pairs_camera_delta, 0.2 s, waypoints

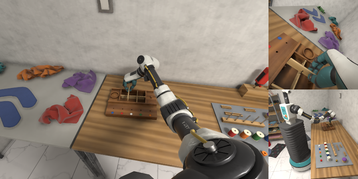R -33 0 824, -11 73 68, -99 -13 -2, 0, tips 15 39 124, 24 53 125, 6 54 125, -10 43 56, -22 42 51. Base. Head -37 43. Camera 1452, 2 -71 -70

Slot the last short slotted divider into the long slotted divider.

position x=+0 y=+2 z=+3 thumb thumb_x=+1 thumb_y=+14 thumb_z=-5 index index_x=-2 index_y=-6 index_z=-2 middle middle_x=+0 middle_y=-7 middle_z=-3 ring ring_x=+0 ring_y=-1 ring_z=+0 little little_x=+0 little_y=+0 little_z=+0 | base forward=+0 left=+0 turn_left=+0.0 | head pan=+0.1 tilt=+0.0
